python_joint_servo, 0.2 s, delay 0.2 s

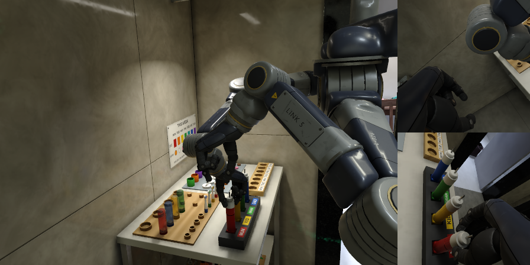R joints -25 82 -110 49 108 -106 -164, 373 70 136, 0 0 -100, -54 -84 0, 21, tips 15 27 124, 23 63 125, 6 63 125, -10 40 66, -22 39 59. L joints 91 64 -68 140 64 -94 34, 342 278 303, 0 0 -100, -100 1 0, 14, tips 15 -27 124, 15 -67 126, 6 -44 74, -10 -40 66, -21 -39 60. Torso joints 683. Base. Camera 154 843 545, 36 -90 -23, -93 -36 -6
right.servo_j([-0.428, 1.437, -1.920, 0.851, 1.878, -1.842, -2.868])
right.gripper.move(0.021)
right.move_thumb(0.015, 0.027, 0.124)
right.move_index(0.023, 0.063, 0.125)
right.move_middle(0.006, 0.063, 0.125)
right.move_ring(-0.010, 0.040, 0.066)
right.move_little(-0.022, 0.039, 0.059)
left.servo_j([1.596, 1.119, -1.189, 2.436, 1.120, -1.634, 0.591])
left.gripper.move(0.014)
left.move_thumb(0.015, -0.027, 0.124)
left.move_index(0.015, -0.067, 0.126)
left.move_middle(0.006, -0.044, 0.074)
left.move_ring(-0.010, -0.040, 0.066)
left.move_little(-0.021, -0.039, 0.060)
torso.move(0.683)
base.move(0.000, 0.000, 0.000)

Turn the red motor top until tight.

right.servo_j([-0.269, 1.389, -1.815, 0.842, 2.048, -1.729, -2.369])
right.gripper.move(0.004)
right.move_thumb(0.018, 0.056, 0.114)
right.move_index(0.022, 0.049, 0.120)
right.move_middle(0.005, 0.050, 0.119)
right.move_ring(-0.010, 0.040, 0.061)
right.move_little(-0.020, 0.040, 0.055)
left.servo_j([1.594, 1.120, -1.188, 2.436, 1.120, -1.635, 0.593])
left.move_thumb(0.015, -0.026, 0.124)
